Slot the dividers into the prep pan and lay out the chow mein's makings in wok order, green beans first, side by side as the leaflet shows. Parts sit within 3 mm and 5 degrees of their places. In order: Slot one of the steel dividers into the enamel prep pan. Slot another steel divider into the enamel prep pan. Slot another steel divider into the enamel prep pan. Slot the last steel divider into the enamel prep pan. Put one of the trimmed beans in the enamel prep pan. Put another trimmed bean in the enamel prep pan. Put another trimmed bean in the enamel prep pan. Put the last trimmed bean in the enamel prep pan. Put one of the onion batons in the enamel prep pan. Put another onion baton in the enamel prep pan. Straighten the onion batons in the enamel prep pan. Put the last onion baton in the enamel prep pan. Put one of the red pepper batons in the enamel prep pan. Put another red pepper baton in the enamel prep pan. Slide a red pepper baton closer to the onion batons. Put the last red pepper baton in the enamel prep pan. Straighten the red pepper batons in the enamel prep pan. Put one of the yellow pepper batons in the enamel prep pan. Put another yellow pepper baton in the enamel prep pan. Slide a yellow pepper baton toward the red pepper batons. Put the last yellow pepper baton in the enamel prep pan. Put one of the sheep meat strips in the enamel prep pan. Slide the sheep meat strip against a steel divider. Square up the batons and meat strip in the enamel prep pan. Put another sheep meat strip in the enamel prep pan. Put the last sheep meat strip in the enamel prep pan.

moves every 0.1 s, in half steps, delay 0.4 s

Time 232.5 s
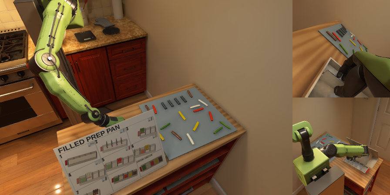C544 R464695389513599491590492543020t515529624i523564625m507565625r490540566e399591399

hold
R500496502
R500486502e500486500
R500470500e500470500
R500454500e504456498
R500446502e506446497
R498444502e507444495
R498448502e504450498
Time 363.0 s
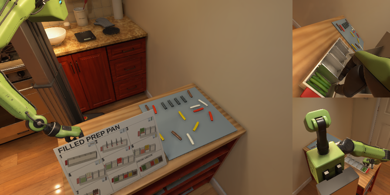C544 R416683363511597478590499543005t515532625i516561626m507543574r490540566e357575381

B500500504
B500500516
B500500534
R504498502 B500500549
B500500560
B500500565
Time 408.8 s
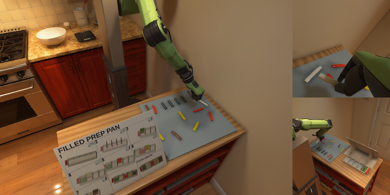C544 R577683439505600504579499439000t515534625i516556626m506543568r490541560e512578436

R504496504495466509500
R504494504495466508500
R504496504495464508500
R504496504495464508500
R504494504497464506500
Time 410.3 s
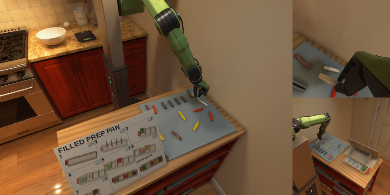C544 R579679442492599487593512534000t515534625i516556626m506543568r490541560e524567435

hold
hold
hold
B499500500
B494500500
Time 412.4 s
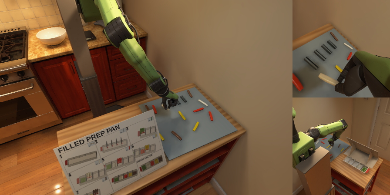C544 R524679416494599487588511546000t515534625i516556626m506543568r490541560e469567409

B429500501
B430500501
B432500501
B434500501
B437500501
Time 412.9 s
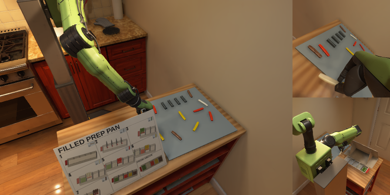C544 R489679398494599487588511546000t515534625i516556626m506543568r490541560e433567392

B441500500
B446500500
B450500500
B455500501
B461500501
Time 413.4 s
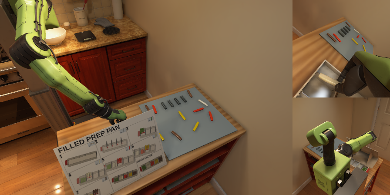C544 R457679383494599487588511547000t515534625i516556626m506543568r490541560e402567376

B467500500
B473500500
B479500500
B486500500
B493500500
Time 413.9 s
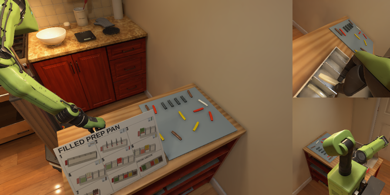C544 R436679373495599487588511547000t515534625i516556626m506543568r490541560e381567366

hold
hold
hold
hold
hold
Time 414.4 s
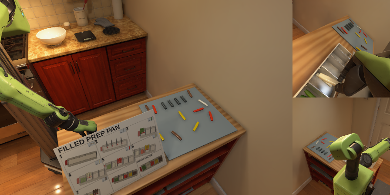C544 R430679370495599487588511547000t515534625i516556626m506543568r490541560e375567363

hold
hold
hold
R500504500500500496500
R500510498501502492500
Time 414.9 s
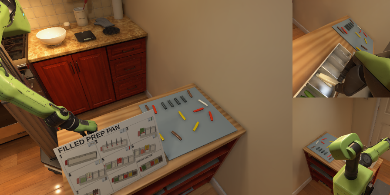C544 R430679370494599487588511547000t515534625i516556626m506543568r490541560e375567363

R498520500502504486500
R498532504500504482500
R497540508496502479500
R499546510490502483500
R499544508487502487500
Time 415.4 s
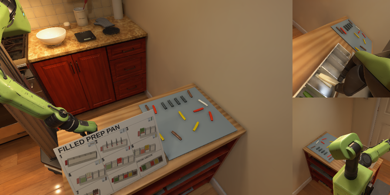C544 R430681370500599487589506545000t515534625i516556626m506543568r490541560e369572362

R499538506489502491500
R500528504492502495500
R500520502494502497500t500506498
R500510502
hold
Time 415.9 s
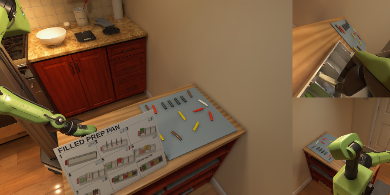C544 R430692371514597480590497544000t515534625i516556626m506543568r490541560e357590367

hold
hold
Rt500505499i500496499
Rt500502500i500499500
Rt500499500i500501500
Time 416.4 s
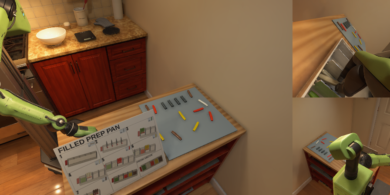C544 R430695372515596477590496543000t515534625i516556626m506543568r490541560e355594369

R500500500t500498500i500502500
Rt500496500i500503500
Ri500503500
Rt500499500i499504500m500500501r500500501
Rt500502499m500500502r500499503
Rm500500502
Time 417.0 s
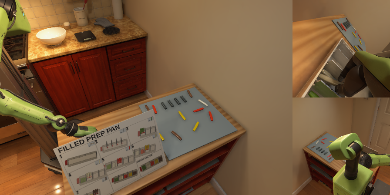C544 R430695372515596477590496543004t514532625i516558626m506544568r490541560e355593369

Rm500500502r500499503
Ri500500499m500499503r500500502
Rm500499503r500500502
Rm500500502r500500502
Rm500501502
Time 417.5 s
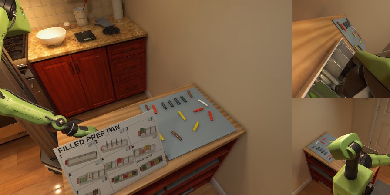C544 R430695372515596477590496543005t515533624i515561626m506544570r490540563e355594369

hold
R500498500
R502488498502498502500
R502476496504498504500i500500501
R500464496507498509500
R500454498509496513500i500499500
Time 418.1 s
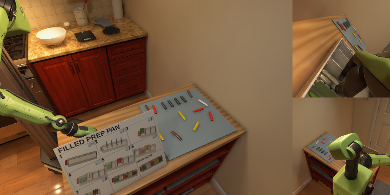C544 R430695372515596477590496543004t515533624i516561625m506544574r490540566e355593369

R492454497508500519500
R480464498505508525500
R466482498495518524500
R456496499486524519500
R454502497483528512500
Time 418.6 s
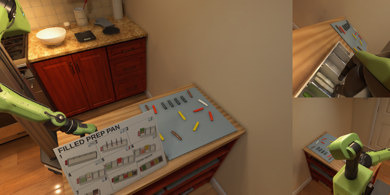C544 R430685371505598483590503544004t515533624i516560626m506544574r490540566e364578363

R458500495481528506500
R464500496484530500500
R468500496486534496500
R468500494489534495500
R468498494492534495500
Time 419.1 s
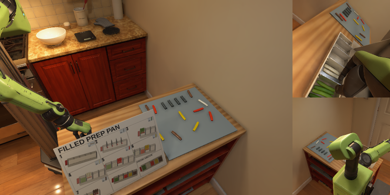C544 R418683369486595474596520522004t515533624i516560625m506544574r490540566e370568362

R466498496494536495500
R464500494497536494500
R462500494497536494500
R462500494497534494500
R462500494499534494500
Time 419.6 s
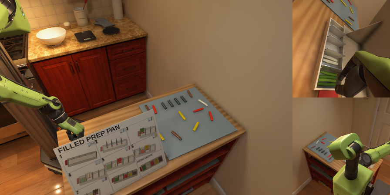C544 R409683368481594470598516488004t515533624i516560625m506544574r490540566e364571361

R462500494499536492500
R462500494497536492500
R464500494497534492500
R464500494497534492500
R462502494497534490500
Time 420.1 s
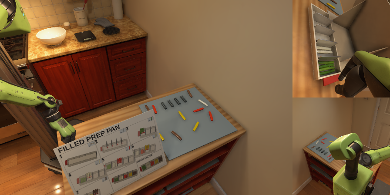C544 R400683367478594475590510458004t515533624i516560625m506544574r490540566e359573361

R462502494497534490500
R462500494497534490500
R462500496495534489500
R460502496495534489500
R458502495497534490500
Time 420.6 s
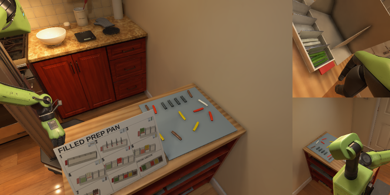C544 R390684365479596481570501428004t515533624i516560625m506544574r490540566e349578362

R456502493497534488500
R456500493497532488500
R458500495497530490500
R464502496497524492500
R472502497497520494500
